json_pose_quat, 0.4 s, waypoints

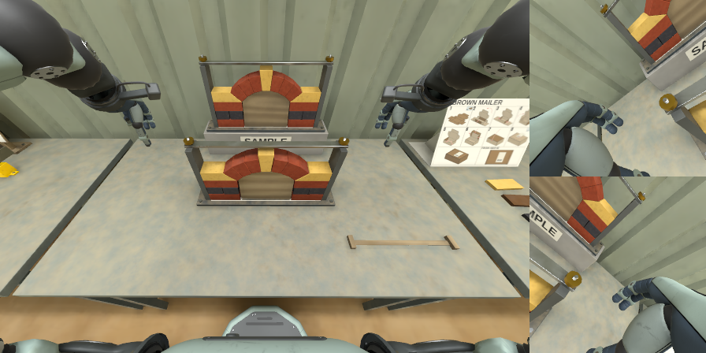R 493 -288 359, 0 0 -100, 97 -23 0, 60, tips 12 3 104, 20 76 105, 5 76 105, -8 34 55. L 493 279 360, 1 0 -100, -94 -34 -1, 60, tips 13 -3 105, 20 -75 105, 6 -75 105, -8 -34 55. Base. Head 0 48. Camera 132 0 604, 67 0 -74, 0 -100 0
{"right": {"position": [0.493, -0.288, 0.359], "rotation": [0.000, -0.785, -0.619, 0.001], "gripper": 0.060, "thumb": [0.012, 0.003, 0.104], "index": [0.020, 0.076, 0.105], "middle": [0.005, 0.076, 0.105], "ring": [-0.008, 0.034, 0.055]}, "left": {"position": [0.493, 0.279, 0.360], "rotation": [0.002, -0.818, 0.575, -0.002], "gripper": 0.060, "thumb": [0.013, -0.003, 0.105], "index": [0.020, -0.075, 0.105], "middle": [0.006, -0.075, 0.105], "ring": [-0.008, -0.034, 0.055]}, "base": [0.000, 0.000, 0.000], "head": [-0.001, 0.837]}

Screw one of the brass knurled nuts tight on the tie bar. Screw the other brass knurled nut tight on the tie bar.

{"right": {"position": [0.494, -0.288, 0.358], "rotation": [0.000, -0.785, -0.620, 0.001], "ring": [-0.008, 0.033, 0.055]}, "left": {"position": [0.494, 0.276, 0.360], "gripper": 0.059, "thumb": [0.013, -0.003, 0.104], "ring": [-0.008, -0.033, 0.055]}}
